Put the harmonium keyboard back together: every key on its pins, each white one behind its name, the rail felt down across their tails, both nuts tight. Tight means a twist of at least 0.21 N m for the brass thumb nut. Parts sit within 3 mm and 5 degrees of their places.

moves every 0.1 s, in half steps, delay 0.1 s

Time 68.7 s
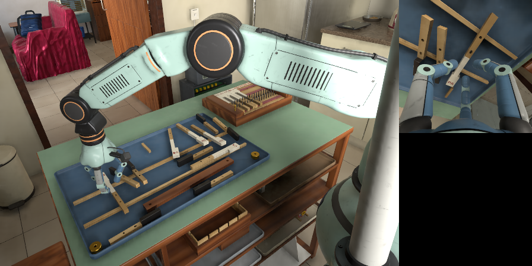C533 R428635396500600501420501440034t500475647i521512646m479513647e506539381

hold
R502508502498500500500
R502516502496502498500
R500522502
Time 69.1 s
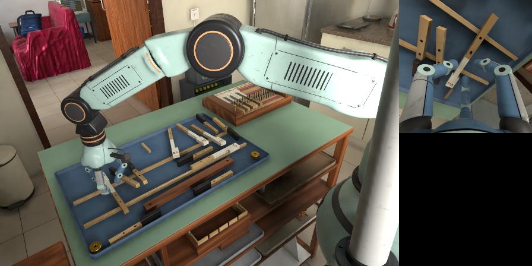C533 R428637396500600500420500440034t500475647i521512646m479513647e506539381

R500524502
R500522500
R500514500
hold
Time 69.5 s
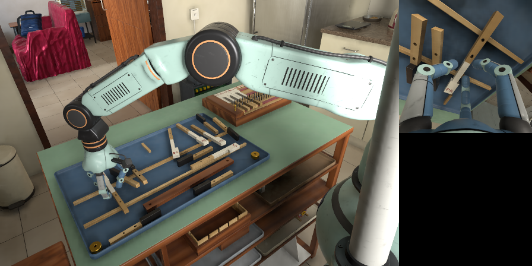C533 R428641396501600499420500440034t500475647i521512646m479513647e505543382

hold
hold
Rt500505500i497498500m504497500
hold
Rt500505500i496498500m504497500
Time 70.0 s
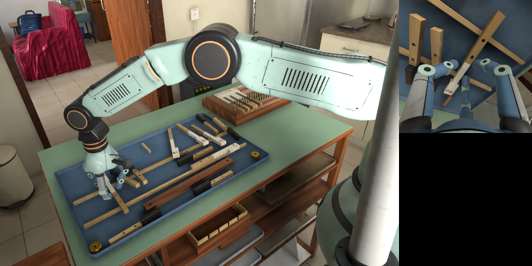C533 R428642396501600499420500440030t500477647i520512646m480512647e505543382

Rt500505500i496498500m504497500
Rt500505500i496498500m504498500
Rt500505500i496498500m505498500
Rt500501500i496498500m505497500
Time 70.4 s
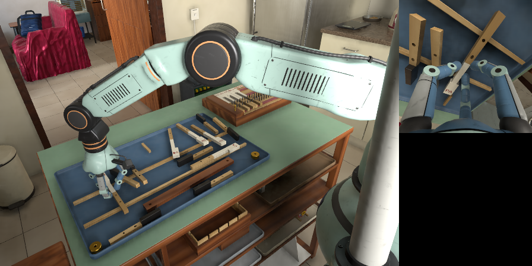C533 R428642396501600499420500440020t500483647i516509646m484509647e505543382

Rt500499500i496497500m500500499
Ri496497500m499500499
Ri496497500
Rt500502499i499499499m500499500
